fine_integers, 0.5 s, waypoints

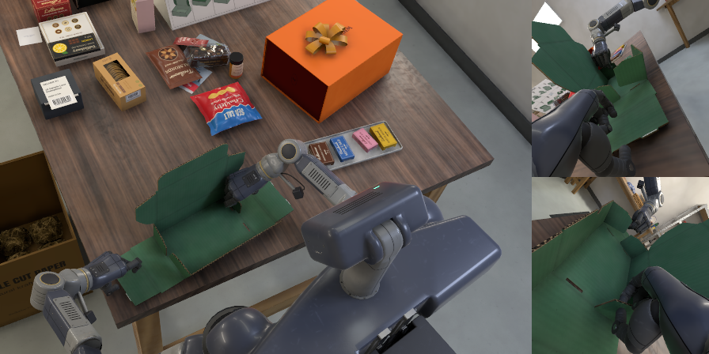R 527 -117 33, 28 19 -94, -2 98 20, 0, tips 16 37 105, 19 51 107, 6 46 62, -10 43 56, -22 42 51. L 492 238 20, 1 -38 -93, -6 92 -38, 30, tips 16 -16 107, 16 -78 107, 6 -44 74, -10 -40 66, -21 -39 60. Base. Camera -178 476 1496, 41 -41 -82, -60 -80 10
52667,-11735,3263,159,28456,2865,0,1622,3671,10469,1939,5080,10680,647,4640,6200,-1011,4303,5601,-2203,4172,5117,49174,23779,1965,-900,30798,-6022,2963,1581,-1619,10693,1590,-7812,10726,611,-4351,7398,-981,-4005,6590,-2092,-3916,5954,0,0,0

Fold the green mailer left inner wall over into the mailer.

52871,-12072,1974,256,28527,3065,0,2076,5911,9072,2436,3005,8965,654,4468,6262,-1021,4327,5578,-2166,4176,5130,49179,18779,4965,-1007,31028,-4523,2964,1573,-1617,10685,1551,-7812,10715,612,-4353,7427,-999,-4023,6633,-2104,-3918,5907,3,8,5
